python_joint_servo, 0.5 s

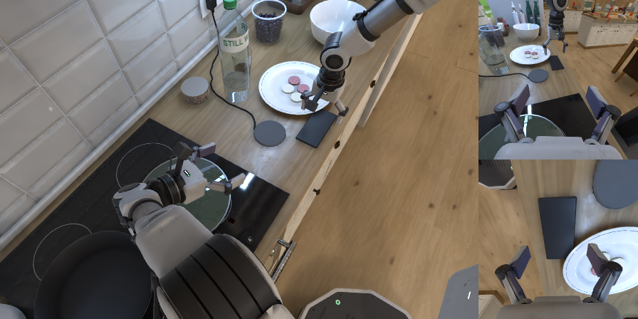R joints 134 33 102 -42 -35 -77, 518 -434 58, -1 0 -100, 100 -1 -1, 96. L joints 110 -16 61 79 -85 -130, 610 -104 172, -30 -91 -29, -95 31 2, 96. Torso joints 703. Camera 373 155 729, 33 -42 -85, -83 -55 -5
right.servo_j([2.346, 0.571, 1.784, -0.733, -0.606, -1.349])
right.gripper.move(0.096)
left.servo_j([1.924, -0.279, 1.062, 1.386, -1.480, -2.276])
left.gripper.move(0.096)
torso.move(0.703)

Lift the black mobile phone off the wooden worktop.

right.servo_j([2.348, 0.571, 1.787, -0.736, -0.603, -1.343])
left.servo_j([1.893, -0.287, 1.010, 1.390, -1.516, -2.285])
